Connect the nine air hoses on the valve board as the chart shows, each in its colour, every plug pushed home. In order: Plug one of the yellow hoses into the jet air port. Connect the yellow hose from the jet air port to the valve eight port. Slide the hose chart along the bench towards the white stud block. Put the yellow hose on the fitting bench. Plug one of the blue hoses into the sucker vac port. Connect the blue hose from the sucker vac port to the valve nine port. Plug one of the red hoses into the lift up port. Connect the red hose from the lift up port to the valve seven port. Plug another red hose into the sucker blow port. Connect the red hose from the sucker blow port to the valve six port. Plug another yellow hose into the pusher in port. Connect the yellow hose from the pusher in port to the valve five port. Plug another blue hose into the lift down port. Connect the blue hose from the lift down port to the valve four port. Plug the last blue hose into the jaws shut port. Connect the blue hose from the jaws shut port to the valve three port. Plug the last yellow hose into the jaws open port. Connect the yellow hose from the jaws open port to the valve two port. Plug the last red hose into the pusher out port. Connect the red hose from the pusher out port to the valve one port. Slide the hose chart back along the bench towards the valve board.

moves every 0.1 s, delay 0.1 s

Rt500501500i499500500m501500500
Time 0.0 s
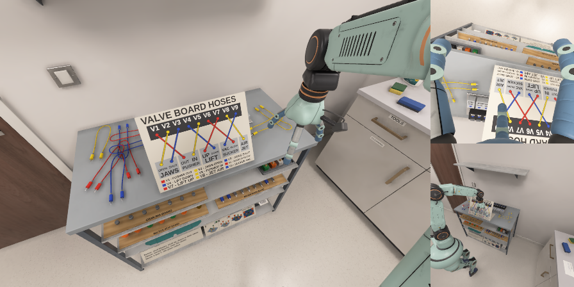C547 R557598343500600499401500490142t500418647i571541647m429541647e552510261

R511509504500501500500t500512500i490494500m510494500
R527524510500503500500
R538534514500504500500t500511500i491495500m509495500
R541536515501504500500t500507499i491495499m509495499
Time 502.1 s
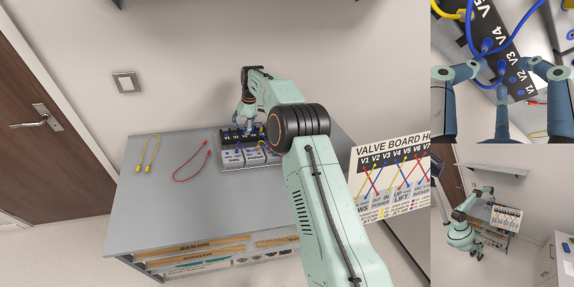C547 R535645408501600500422501438050t500467647i528516647m472516647e543566323

R500492500
R500487500
R500480499
R500473499
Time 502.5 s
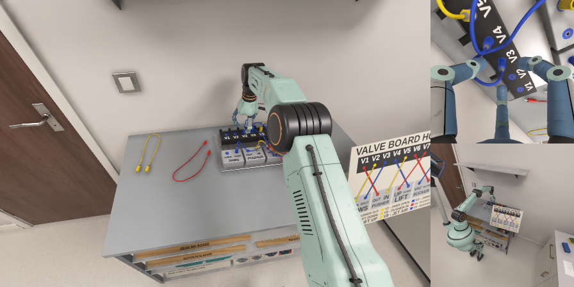C547 R535642408501600500422501438050t500467647i528516647m472516647e544565322

R500468499
R500466499
R500466499
R500473499t500501500
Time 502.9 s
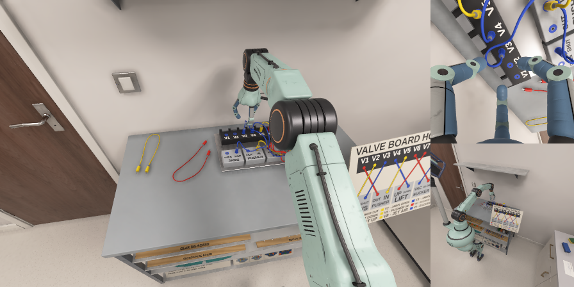C547 R535629408501600501422501438050t500466647i528516647m472516647e544562321

R500487499
hold
hold
R480504492500503501500t500506500i495497500m506497500
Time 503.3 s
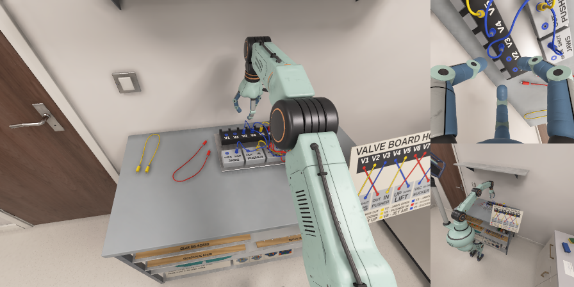C547 R535621407501600500422501438049t500467647i528516647m472516647e544561320

R460507484500506501500t500511500m509495500
R451507479499508500500t500505500i495497500m505497500
R452507480499509500500t500506500i495497500m505497500
R452508481500509500500t500501500i497499500m501499500
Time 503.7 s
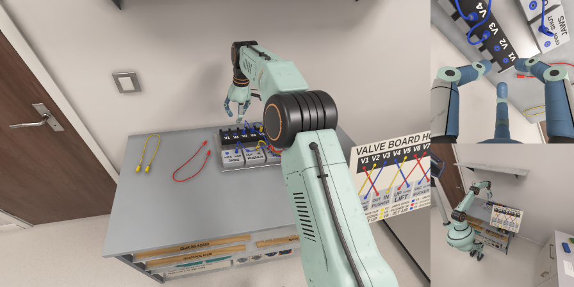C547 R522624402500600500417500444036t500476647i524514647m478513647e538555317

R453508480500509500500t500506498i494497497m507496497
R452507480500509500500t500501499i498499499m502499499
R452507480499509501500t500506498i493496497m507496497
R452507480499509501500t500508497i489493496m511494496
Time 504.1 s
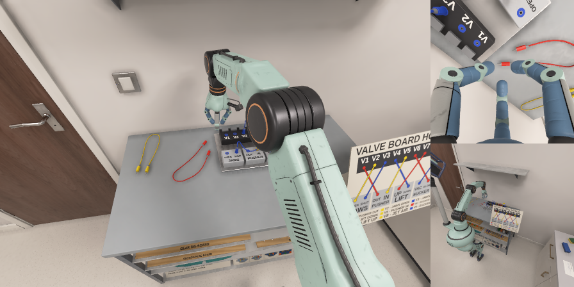C547 R501627393501600500410501456026t500479646i519511645m482510645e528551312

R452508481500509500500t500512495i485492493m514492493
R452508481500509500500t500496502i504502502m495503502
R452508480500509500500
R453507480500509501500
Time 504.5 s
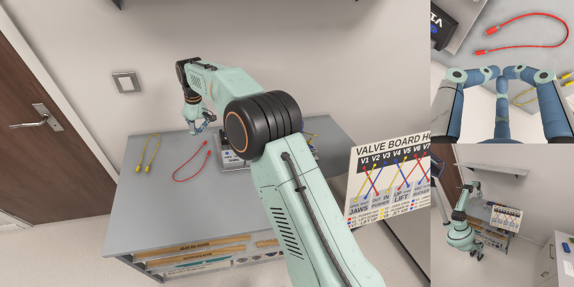C547 R480630385501600500405501469005t500488643i508505641m492504641e518552309

R453507481500509501500
R453508480500509501500m498501501
R453509480500508500500
R453511481500508500500
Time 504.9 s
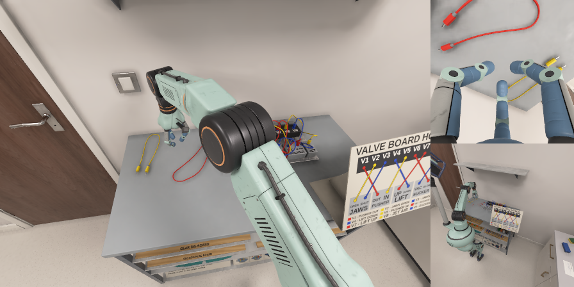C547 R459634376500600500402500482027t500478647i519511646m481511646e508556306

R454515482500509501500
R457522483500509501500
R460528483500509501500
R464535485500509501500
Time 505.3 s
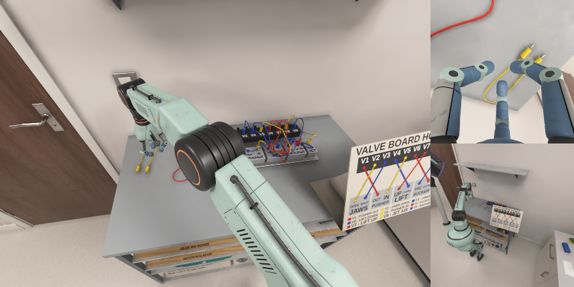C547 R440640368501600500400501495028t500478647i519511646m481511646e496568304

R471535488500508501500
R483523493
R494508499
hold
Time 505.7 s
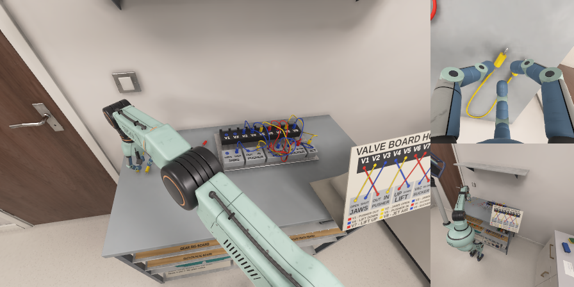C547 R428653363500600500400500506028t500478647i519511646m481511647e489582302

R500500500500500500500
hold
hold
R502511500t500501500m501500500
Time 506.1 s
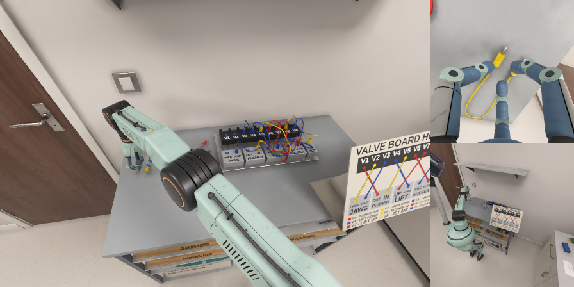C547 R427653363500600500400500506028t500478647i519511646m481511646e488583302

R502520501t500505498i496498498m505497498
R501521501t500501500i501500500m501500500
R500517500t500504498i495497498m505497498
R500511500t500507497i491495496m509495496
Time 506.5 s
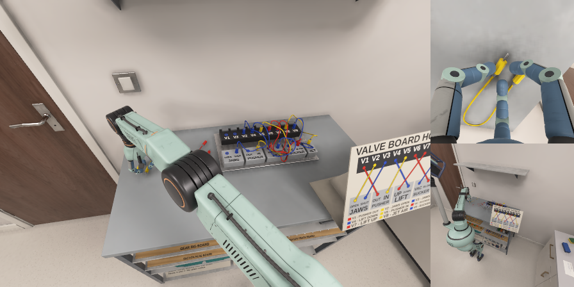C547 R428660363500600500400500506023t500481646i517510645m483510646e489585302

R500506500t500498501i500500501m499501501
hold
Rt500495502i505502503m494503503
Rt500495502
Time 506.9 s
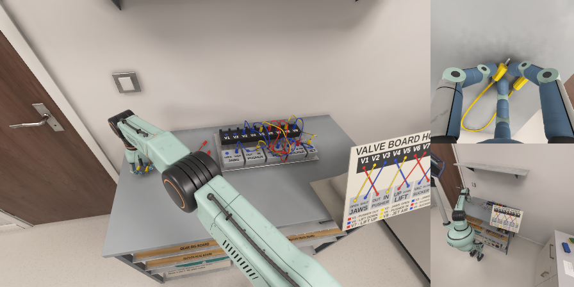C547 R428662364500600500400500506019t500483645i516509645m485509646e488586303

Rt500495502i503502502m496501502
Rt500502501i498499501m502498501
Rt500503501i497498501m503498501
Rt500504500i496498500m504497500
Rt500505500i495497500m505497500
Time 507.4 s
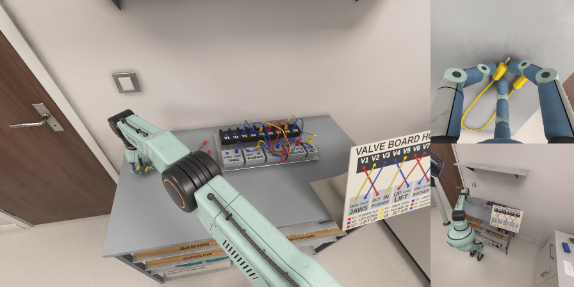C547 R428662364500600500400500506019t500482647i515509647m485509647e488586303

Rt500501499i498499499m502499499
Rt500507496i491495495m509495495
Rt500513493i484491490m516490490
Rt500517491i480488487m519488487
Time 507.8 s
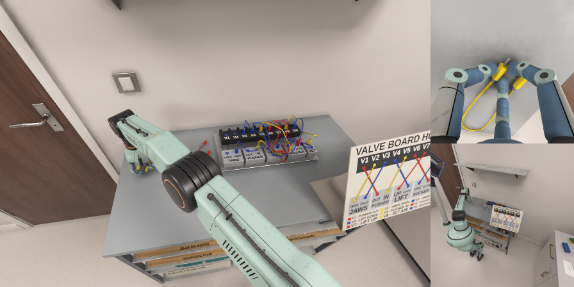C547 R428662363500600500400500506014t500484646i513508646m489508646e488586303

Ri484488489m512490491
Rt500515493i488490492m512490491
hold
hold
R500496500
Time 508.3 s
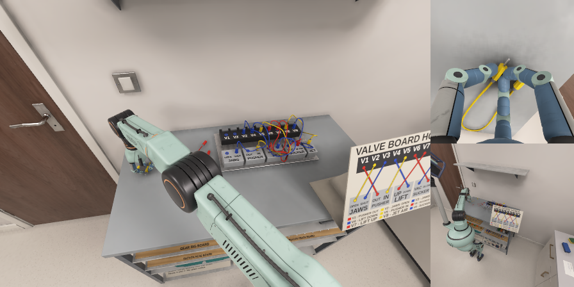C547 R428662364500600500400500506006t500484646i506507643m494506643e488586303

R500487499500501500500
R500469492499506499500
R501454484498511498500
R501449481498513498500
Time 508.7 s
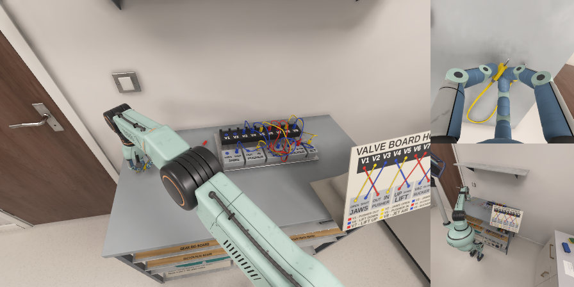C547 R428653361501600499401501512006t500484646i506507643m494506643e489581302

R502448481498513498500
R503448481499513499500
R503447482500514500500
R503447483502514502500
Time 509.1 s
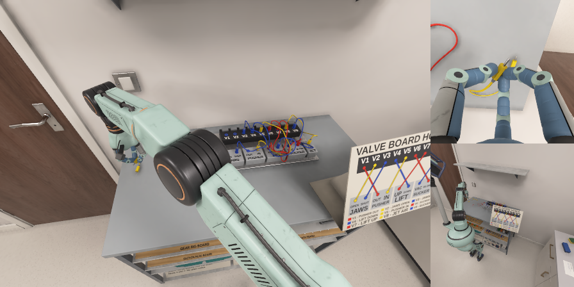C547 R429631353502600498405503531006t500484646i506507643m494506643e491564297

R504447484504513504500
R504446485506513508500
R505446486508513511500
R506446486509513512500
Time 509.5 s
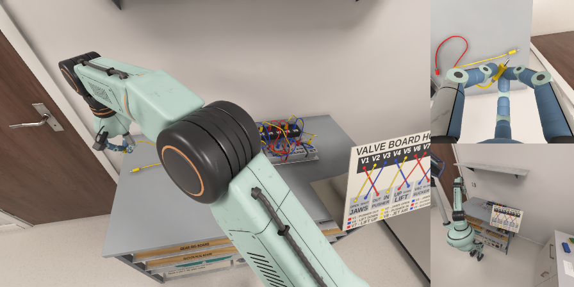C547 R430608347494600506414491550006t500484646i506507643m494506643e499544288

R506446486508513512500
R505446487505513509500
R504446488501513506500
R503447488497513502500
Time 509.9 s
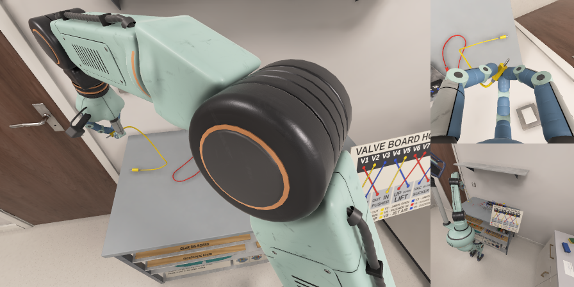C547 R432584341481596519428473564006t500484646i506507643m494506643e511526277

R503448488494513500500
R504447488495513501500
R505447487497512503500
R509448487500512505500
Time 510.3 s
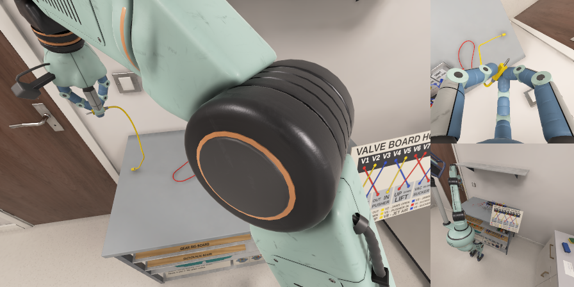C547 R433561336482597517442476578006t500484646i506507643m494506643e511525275

R514451488502513507500
R525456489501513506500
R537463491498513503500
R546475496495513498500
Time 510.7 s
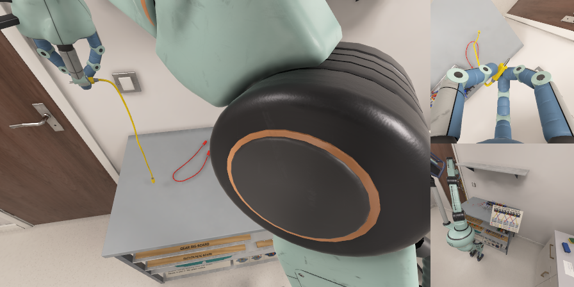C547 R441540331477595522461471587006t500484646i506507643m494506643e516521271

R551488499492513494500
R553497501490513492500
R554501502489513491500
R554503502488511490500
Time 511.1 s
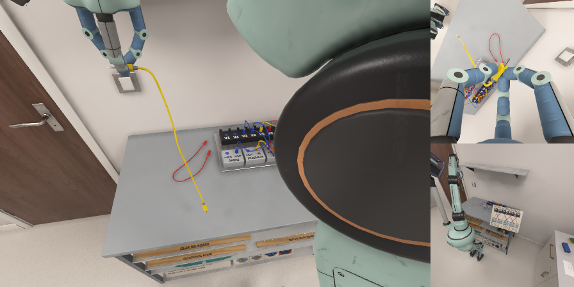C547 R464535330488598514477484596006t500484646i506507643m494506643e525516269

R554504503489508491500
R555504503492504493500
R556503501495501496500
R556502501498500498500
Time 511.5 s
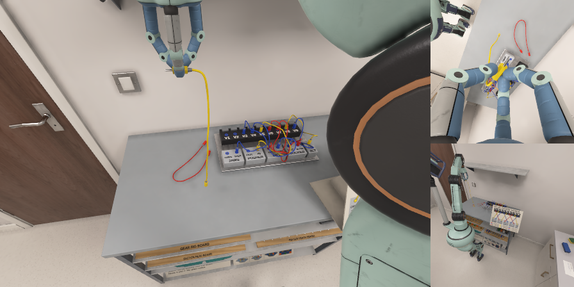C547 R488537331499600501486499599006t500484646i506507643m494506643e533514268

R556503501
R555503501
R551502501
R532501501
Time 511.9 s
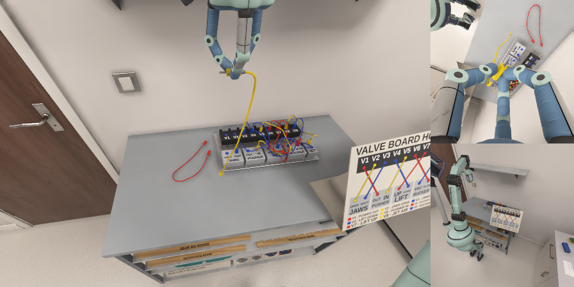C547 R512538331499600500486500599006t500484646i506507643m494506643e545509259

R511501501
hold
hold
R499500500500500499500
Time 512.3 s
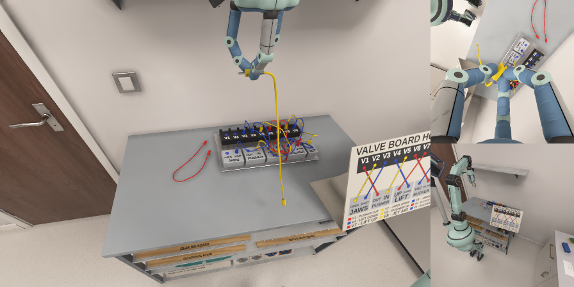C547 R517538331499600500486500599006t500484646i506507643m494506643e548509256

hold
R500500500
hold
hold
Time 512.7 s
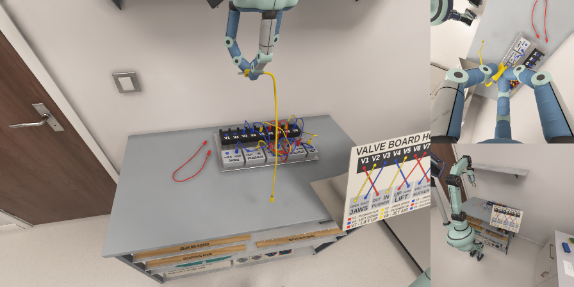C547 R517538331500600500486500599006t500484646i506507643m494506643e547509257

hold
hold
hold
hold
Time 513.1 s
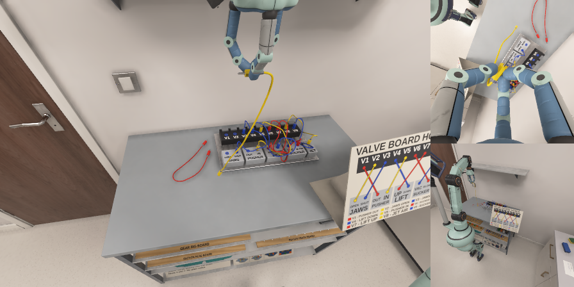C547 R517538331500600500486500599006t500484646i506507643m494506643e547509257

hold
hold
hold
hold
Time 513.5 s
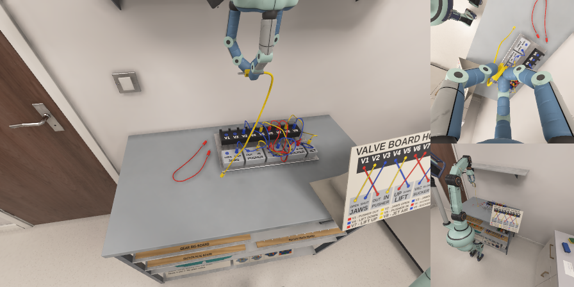C547 R517538331500600500486500599006t500484646i506507643m494506643e547509257

hold
hold
hold
hold
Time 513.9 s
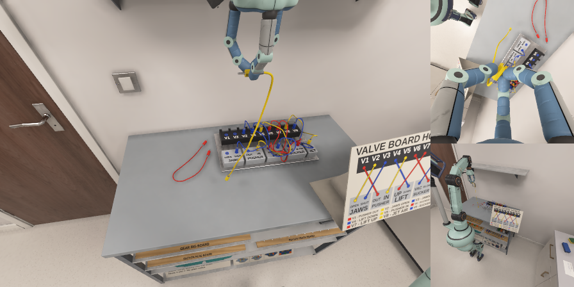C547 R517538331500600500486500599006t500484646i506507643m494506643e547509257

hold
hold
hold
hold
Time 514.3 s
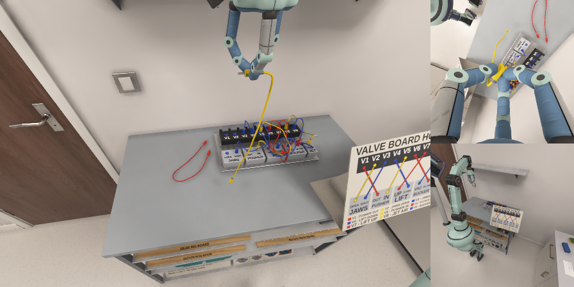C547 R517538331500600500486500599006t500484646i506507643m494506643e547509257

hold
hold
hold
hold
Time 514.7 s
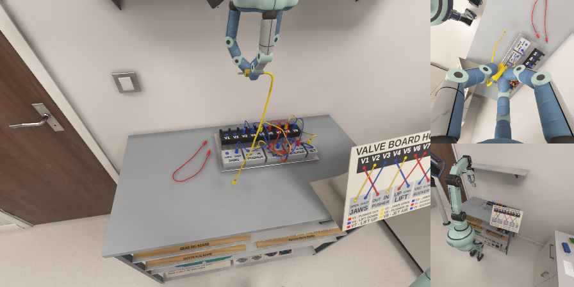C547 R517538331500600500486500599006t500484646i506507643m494506643e547509257

hold
hold
hold
hold
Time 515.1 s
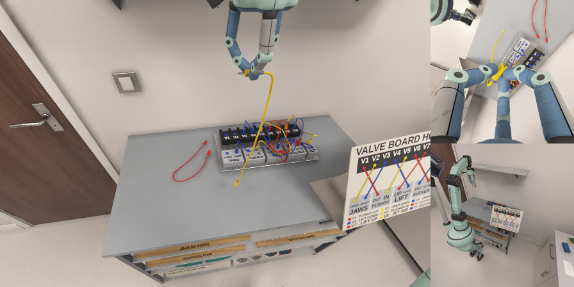C547 R517538331500600500486500599006t500484646i506507643m494506643e547509257

hold
hold
hold
hold
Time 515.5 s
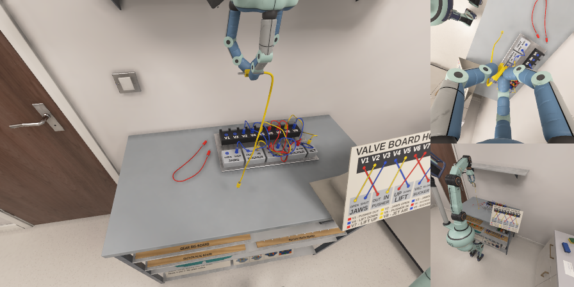C547 R517538331500600500486500599006t500484646i506507643m494506643e547509257

hold
hold
hold
hold
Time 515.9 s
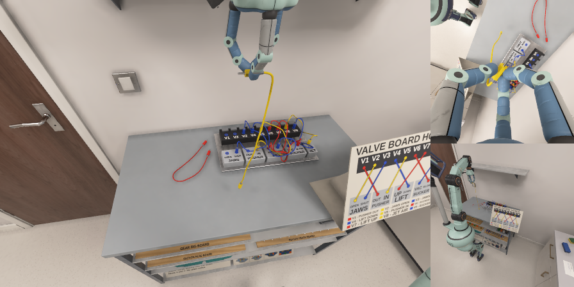C547 R517538331500600500486500599006t500484646i506507643m494506643e547509257

hold
hold
hold
hold
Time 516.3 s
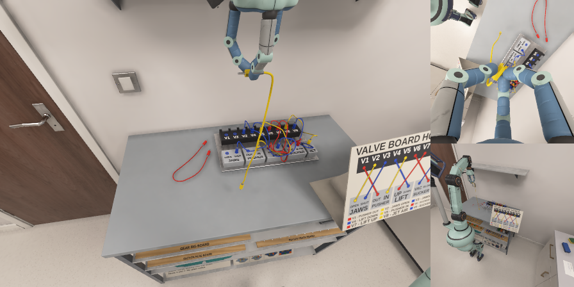C547 R517538331500600500486500599006t500484646i506507643m494506643e547509257

hold
hold
hold
hold
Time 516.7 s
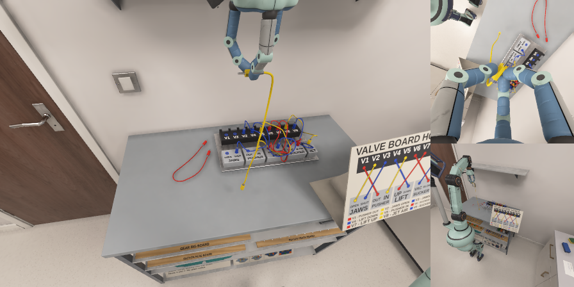C547 R517538331500600500486500599006t500484646i506507643m494506643e547509257

hold
hold
hold
hold
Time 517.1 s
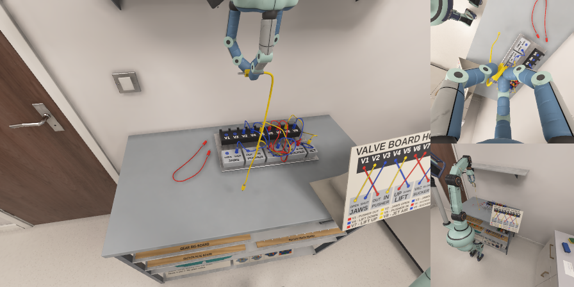C547 R517538331500600500486500599006t500484646i506507643m494506643e547509257

R501505500
R502511501
R503513501
R503513501
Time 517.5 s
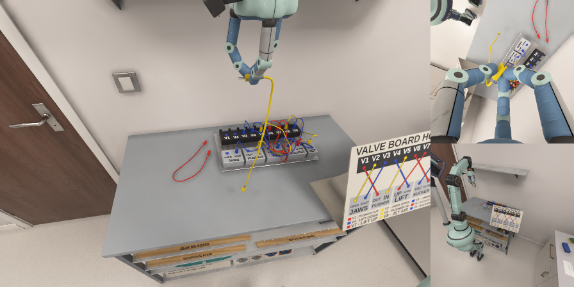C547 R518541331500600500486500599006t500484646i506507643m494506643e548508256

R503514501
R503514501
R503513501
R503512500
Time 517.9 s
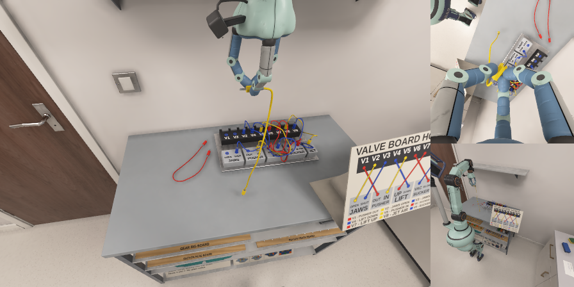C547 R519547332500600500486500599006t500484646i506507643m494506643e549508254

R502513501
R502513501
R503513501
R505515501
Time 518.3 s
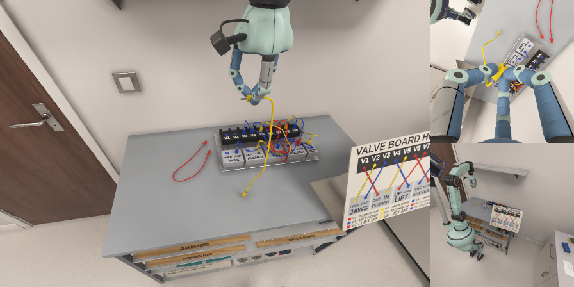C547 R520553332500600500486500599006t500484646i506507643m494506643e550508252

R515527504501501500500
R525539507502501500500
R530544508502500499500
R531545508502500499500
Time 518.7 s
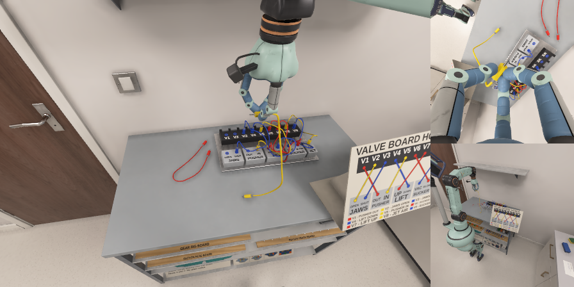C547 R528566334500600501487499599006t500484646i506507643m494506643e551507250

R531545509502500499500
R530545509
R528546509502500499500
R526549510
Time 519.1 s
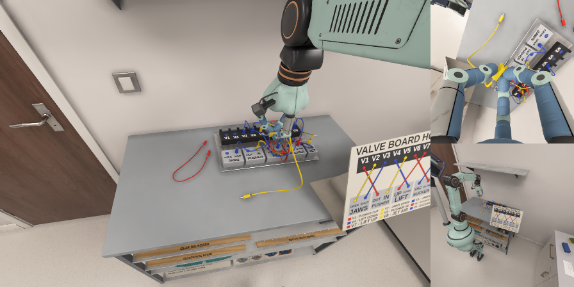C547 R541586338501600503487497599006t500484646i506507643m494506643e551507250

R520550510502500499500
R516551511
R511552512502500499500
R507553514502500499500
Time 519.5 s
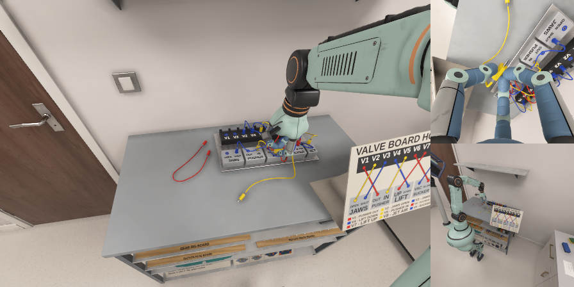C547 R549608342501600505487496599006t500484646i506507643m494506643e551509258

R501553515502499499500
R494551518
R480541522502500500500
R466530525502500500500
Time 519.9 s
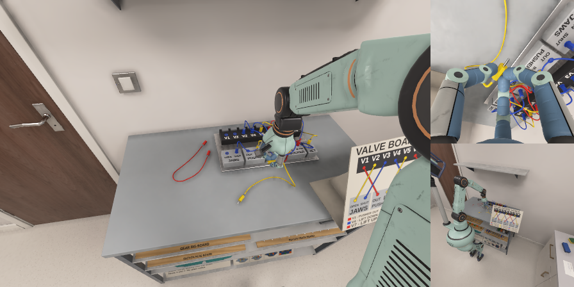C547 R549630349502600506486494599006t500484646i506507643m494506643e550514273

R455516525502499500500
R450506525502499500500
R449506524
R453512523502499501500
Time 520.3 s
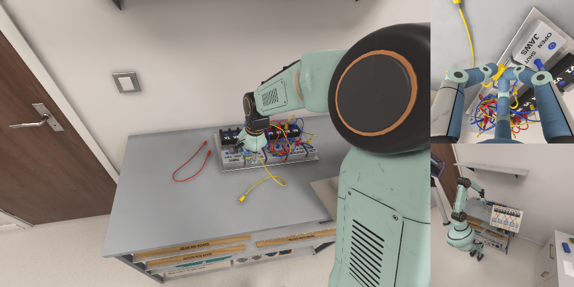C547 R530637360503600508485492599006t500484646i506507643m494506643e544521285

R464527517
R476538511502499501500
R488528506
R497510502
